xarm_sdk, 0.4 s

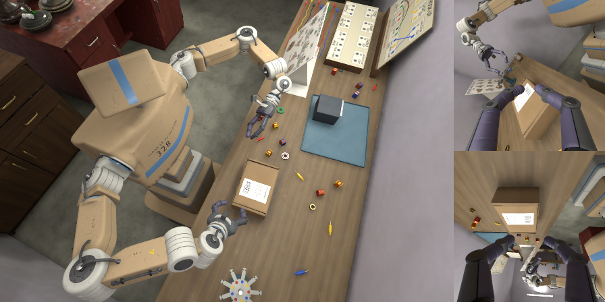R 441 -170 1009, 4 66 -75, -100 2 -3, 50, tips 0 -34 146, 0 33 147. L 398 126 1004, -19 -92 -33, -62 37 -69, 16, tips 0 17 146, 0 -16 147. Base. Camera 503 -317 1785, -19 39 -90, 92 39 -3
right.set_servo_cartesian([441.0, -169.7, 1009.0, -177.8, 41.0, -90.0])
right.set_gripper_position(337)
right.move_thumb(0.0, -33.6, 145.9)
right.move_index(0.0, 33.1, 146.9)
left.set_servo_cartesian([397.8, 125.9, 1004.2, -115.7, -40.1, -174.4])
left.set_gripper_position(110)
left.move_thumb(0.0, 16.9, 146.3)
left.move_index(0.0, -16.0, 146.5)
base.move(0.0, 0.0, 0.0)

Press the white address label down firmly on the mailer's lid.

right.set_servo_cartesian([436.9, -173.7, 1013.5, -178.0, 40.9, -90.0])
right.set_gripper_position(447)
right.move_thumb(0.0, -45.6, 145.9)
right.move_index(0.0, 45.1, 147.0)
left.set_servo_cartesian([395.1, 131.1, 1009.5, -115.6, -40.1, -174.4])
left.set_gripper_position(218)
left.move_thumb(0.0, 28.4, 146.3)
left.move_index(0.0, -28.0, 146.5)
